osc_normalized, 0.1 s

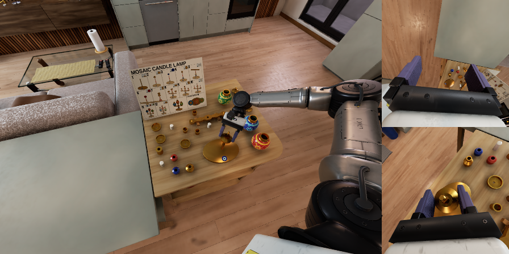R 342 -383 169, -27 72 -64, 94 35 0, 50. L 420 310 445, 0 0 -100, 93 -36 0, 94. Base. Camera 212 -46 749, 40 -36 -84, -66 -75 0

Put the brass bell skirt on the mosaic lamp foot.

[0.003, -0.006, -0.094, 0.072, 0.022, 0.003, 0.16, 0.000, 0.000, 0.000, 0.000, 0.000, 0.000, -1.00, 0.000, 0.000, 0.000]
